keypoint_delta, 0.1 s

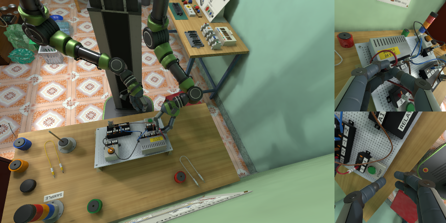R -41 718 432, 29 88 -37, -72 46 52, 17, tips 0 -17 146, 12 16 146, -12 16 147. L 56 686 300, -40 53 -75, -92 -22 33, 0, tips 0 6 143, 12 -9 147, -12 1 143. Base. Camera 801, 12 86 51, 99 -13 0

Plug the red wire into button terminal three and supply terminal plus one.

R478475465481503493493499496t500500500i500501500m500500500 L504496504487498505514505495t500512503i500492500m500483504 B500500500
